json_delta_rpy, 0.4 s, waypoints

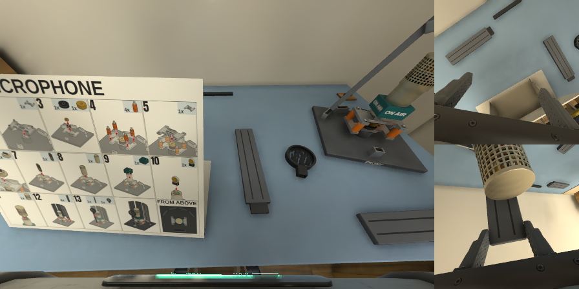R 504 -456 288, 61 59 -54, -65 75 8, 57. L 464 197 361, 18 -18 -97, -71 -70 0, 110. Base. Head 0 50. Camera 117 0 358, 64 0 -77, 0 -100 0

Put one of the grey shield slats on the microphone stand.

{"right": {"position": {"x": 9.2, "y": 5.2, "z": 1.5}, "rotation": {"roll": -2.1, "pitch": 2.0, "yaw": 0.0}, "grip": 0.44}}
